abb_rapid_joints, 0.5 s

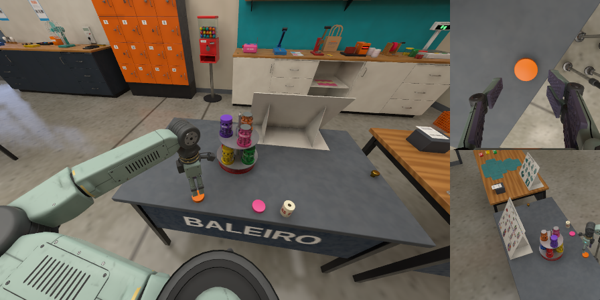R joints -75 97 82 127 80 92 23, 595 69 859, 1 0 -100, -97 -25 -1, 69. Torso joints 620. Base. Camera 235 -8 1357, 74 -8 -67, -11 -99 0
MoveAbsJ [-75.0,96.7,82.4,127.5,80.2,91.8,22.6], vmax, fine, tool0;
g_MoveTo 68.5;
Set_torso [620.2];
Set_base [0.0,0.0,0.0];

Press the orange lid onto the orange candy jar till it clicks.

MoveAbsJ [-75.0,96.7,82.4,127.4,80.1,91.8,22.6], vmax, fine, tool0;
Set_base [-8.2,0.9,-0.1];
